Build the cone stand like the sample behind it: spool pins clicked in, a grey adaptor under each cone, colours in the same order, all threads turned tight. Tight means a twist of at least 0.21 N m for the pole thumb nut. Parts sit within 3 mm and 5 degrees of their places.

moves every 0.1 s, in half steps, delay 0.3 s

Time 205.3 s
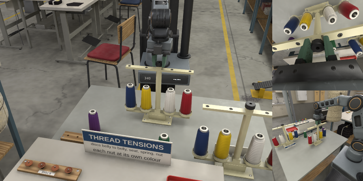C531 R526620500501600500588500452029e531559584

R500500500500612500500
R500500500500612500500
R500500500502612501500
R500500500502612501500
R500500500500614500500
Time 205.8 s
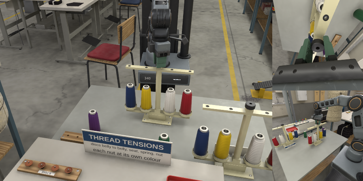C531 R526620500501600500504500400029e531559584

R500498500500614500500
R500498500500612500500
R500498500500604500510
R500498500500566500509
R500498500500524500500
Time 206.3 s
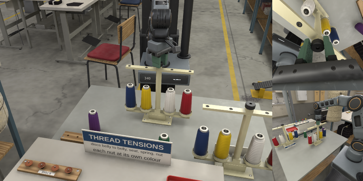C531 R526620499500600500415500447029e531559584

hold
R500500500
hold
hold
R500500500500456500500
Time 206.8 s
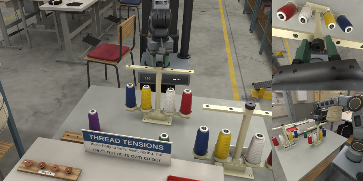C531 R526620499500600500401500483038e531559584

R500500500500410500500
R500500500500392500500
R499500502500390500500
R499500502500390500500
R500500500500390500500
R500500500500390500500
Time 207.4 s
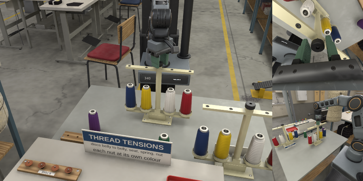C531 R526620499500600500438500422038e531559584

R500500500500390500500
R499500502500390500500
R500500500500392500500
R500500500500392500500
R500500500500390500500
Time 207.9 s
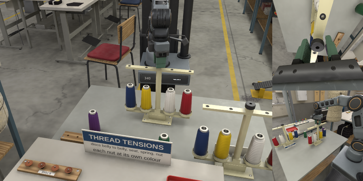C531 R526620500500600499534499406038e531559584

R499500502500390500500
R500500500500398500483
R500500500500436500500
R500500500500476500500
hold
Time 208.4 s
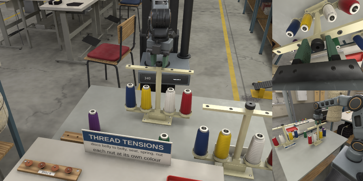C531 R526620500501600500597499477038e531559584

hold
hold
R500500500500506500500
R500500500500538500500
R500500500500574500500
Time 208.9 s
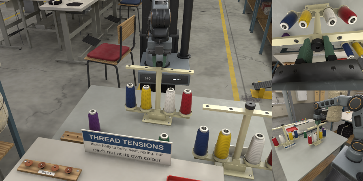C531 R526620500501600500599499487028e531559584

R500500500502592501490
R500500500502594501500
R500500500500594500500
R500500500500594500500
R500500500500594500500
